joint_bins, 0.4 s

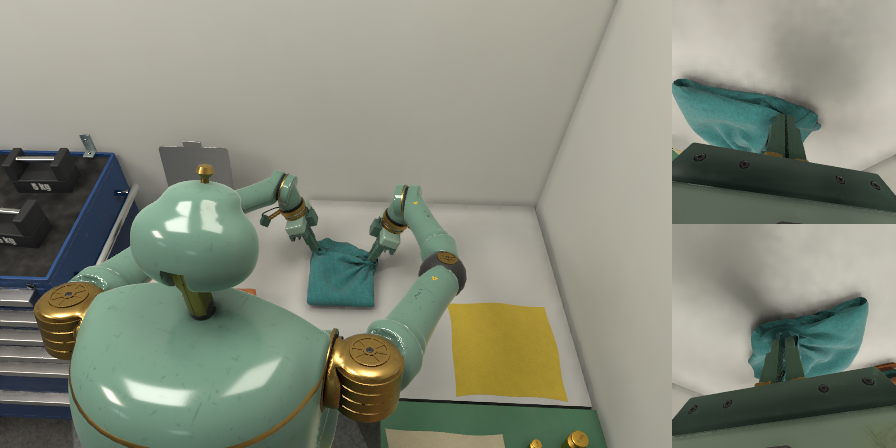R joints 80 25 -86 49 -105 91 -104, 586 -181 54, -14 35 -93, -99 -14 9, 6. L joints 81 -3 -91 31 -100 79 -77, 596 -15 45, -5 -37 -93, 99 10 -9, 1. Torso joints 327. Base. Camera -290 -278 1131, 66 15 -74, 21 -98 -1

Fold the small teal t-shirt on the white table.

129 121 127 113 129 131 119 30 127 127 128 126 128 128 127 45 128 128 128 128
